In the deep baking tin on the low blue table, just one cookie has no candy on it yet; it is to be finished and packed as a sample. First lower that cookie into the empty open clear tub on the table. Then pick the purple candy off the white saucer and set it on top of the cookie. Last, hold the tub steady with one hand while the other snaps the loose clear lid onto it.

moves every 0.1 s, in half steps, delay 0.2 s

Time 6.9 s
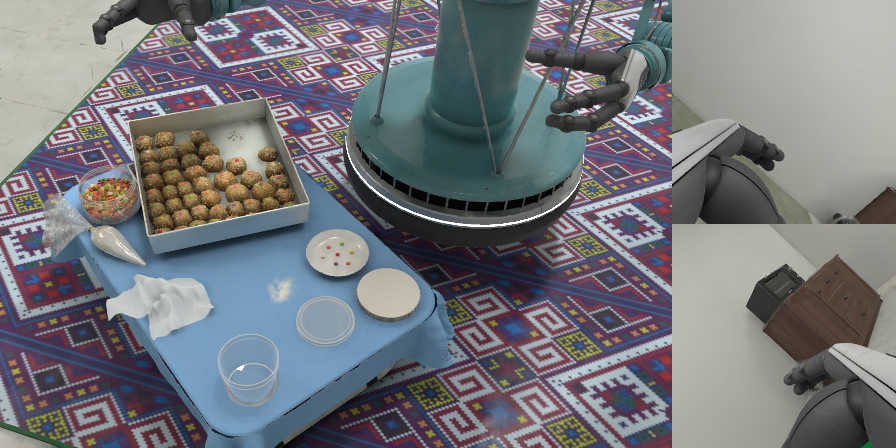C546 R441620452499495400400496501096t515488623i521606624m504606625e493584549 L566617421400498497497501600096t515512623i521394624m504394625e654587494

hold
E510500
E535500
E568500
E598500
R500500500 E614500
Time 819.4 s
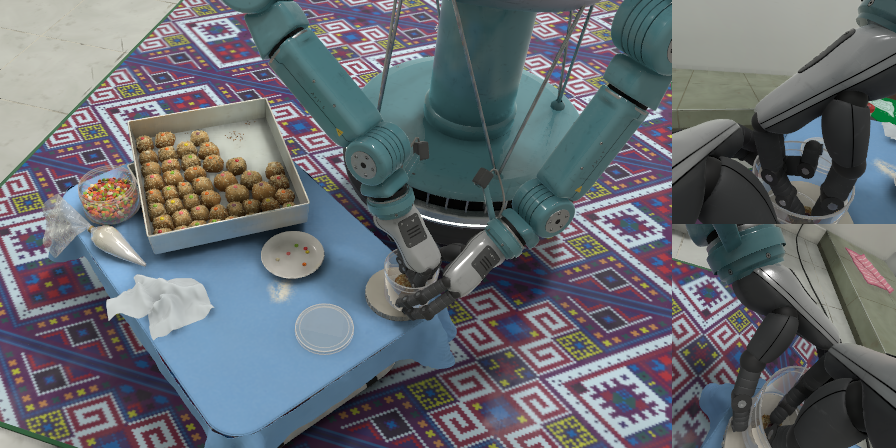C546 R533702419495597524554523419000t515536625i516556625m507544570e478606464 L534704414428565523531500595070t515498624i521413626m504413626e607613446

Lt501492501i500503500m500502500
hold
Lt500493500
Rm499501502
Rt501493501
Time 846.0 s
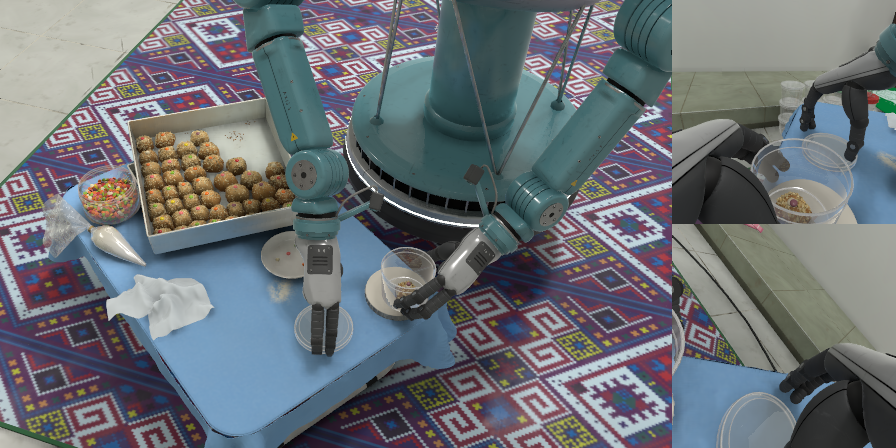C546 R501705400500600500498500400074t516505625i521595627m504593626e477610475 L533704415433571522531500595069t515495624i521411625m504411625e609614448

R505472504500504500500t500497499i500503499m500499500e480496510
Rt500504500i500499500m500498500
Rt500501500i500499500
R500500500t500497500m500502500 Li500503500
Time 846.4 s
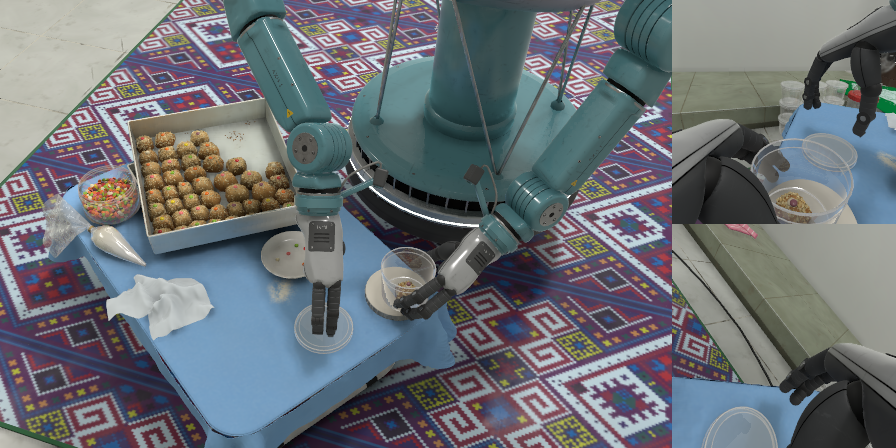C546 R502696400500600500496500400075t515503624i521595626m504591625e472609478 L533704415433571522531500595069t515495624i521410625m504411625e609614449

R498508501t500489500i500504500m500509500 Lt500498500i500501500m500501500
R498520501t500485499i500510499m500514500 Lt500501500i500499500m500499500
R498518501i500510499
R498510501498498501500 Lt500502500i500498500m500498500
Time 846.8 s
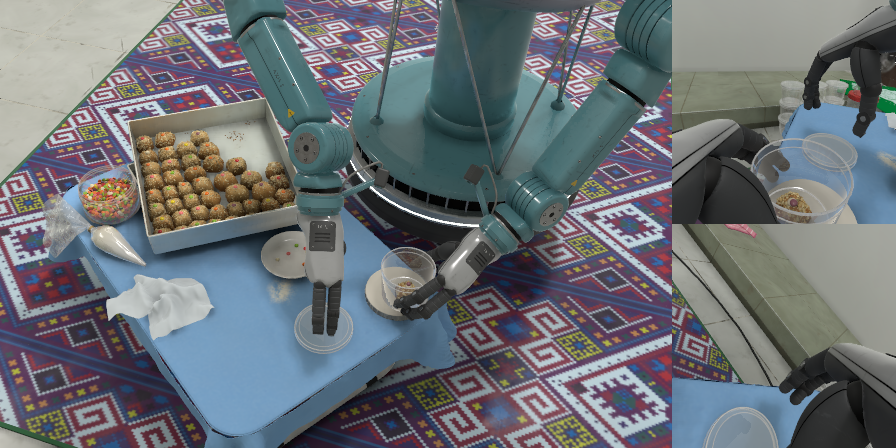C546 R502697400500600500496500400083t515498625i521597626m504595626e473609477 L533704415433571522531500595070t515495624i521410625m504411625e609614449

R498516501 Lt500502500i500498500m500497500
R498530501497498500500 Lt500504500i500496500m500496500
R498528501 Li500498500
Le504500492
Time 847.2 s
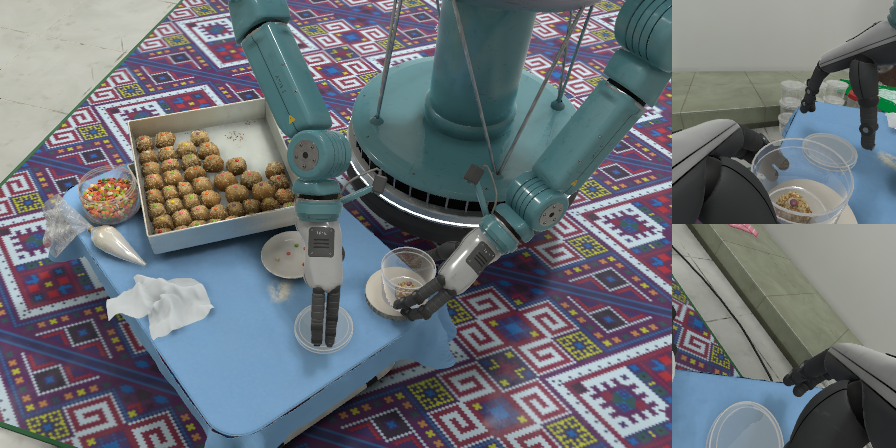C546 R501701400500600499497499400096t515490623i521604625m504604626e476610477 L533704415433571522531500595074t515497624i522408625m504409625e609614449

R500502500
Le505498486
hold
R500502500 Le502498486
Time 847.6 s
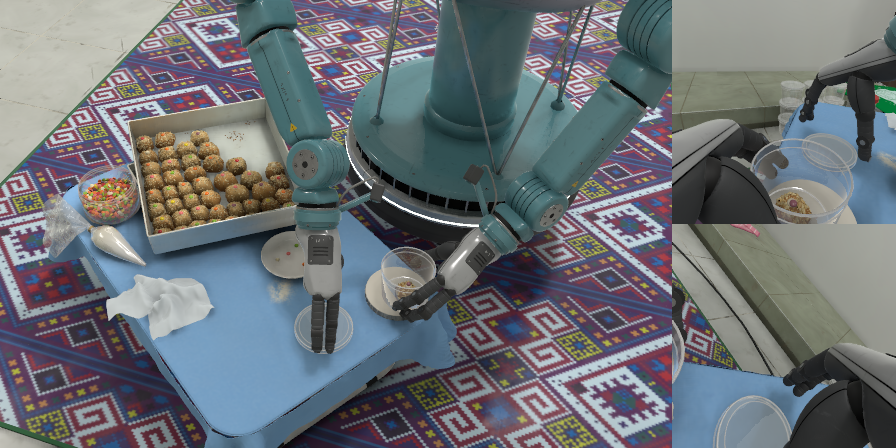C546 R501704401500600498498498400096t515490623i521604625m504604626e477610477 L533704415433571522531500595079t515500624i522406625m504406625e610614447

R500510500 L500500500501500502500
R499516498 L502502499502500506500
R497516500 L504504499503500508500
R500514500 L504504499503500510500
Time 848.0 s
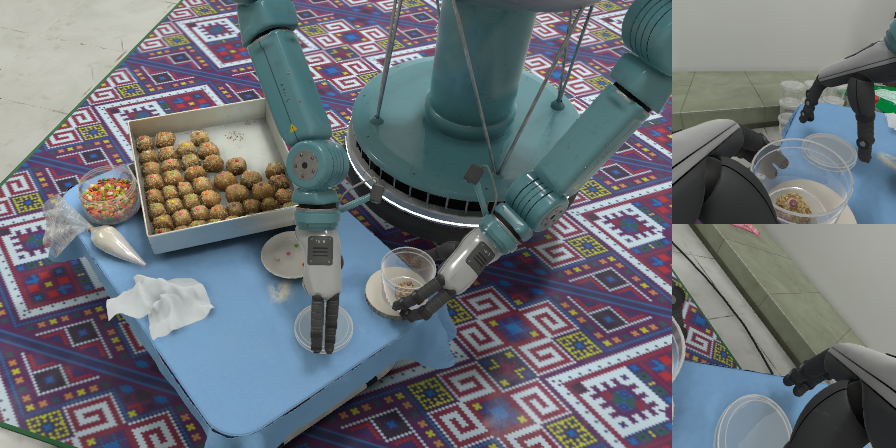C546 R501705401500600498498498400096t515490623i521604625m504604626e479610476 L533704415432570522531500595079t515500624i522406625m504406625e609613444

R498514501 L503504498503500510500
R500514500 L503502498504500509500
R500512500 L503500498503500508500
R500512500 L502498499502500506500
